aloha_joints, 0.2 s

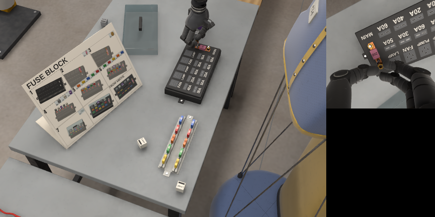R joints 69 77 -106 125 -62 -24 84, 441 -470 79, 0 0 -100, 67 74 0, 3, tips 0 -14 159, 15 14 160, -15 8 159. Torso joints 942. Base. Camera 462 737 1251, 6 -58 -81, -99 -10 0
[1.213, 1.351, -1.844, 2.176, -1.078, -0.414, 1.471, 0.02, 0.000, -0.014, 0.159, 0.015, 0.014, 0.160, -0.015, 0.008, 0.159, 0.942, 0.000, 0.000, 0.000]

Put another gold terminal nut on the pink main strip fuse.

[1.206, 1.360, -1.846, 2.176, -1.069, -0.416, 1.459, 0.00, 0.000, -0.012, 0.158, 0.015, 0.010, 0.159, -0.015, 0.008, 0.159, 0.942, 0.000, 0.000, 0.000]
